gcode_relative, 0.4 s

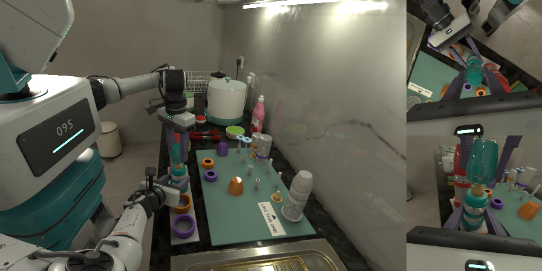R 351 208 57, 20 91 -36, 98 -22 0, 55. L 350 207 167, 0 1 -100, -81 58 0, 55. Base. Camera 498 -359 589, -9 86 -51, 99 12 3

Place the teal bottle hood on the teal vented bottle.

T1 G91 G1 X0.0 Y0.0 Z0.0 A0.0 B0.0 C0.0 S44.8
T2 G91 G1 X-0.4 Y-0.2 Z-16.3 A0.0 B0.0 C0.0 S54.0
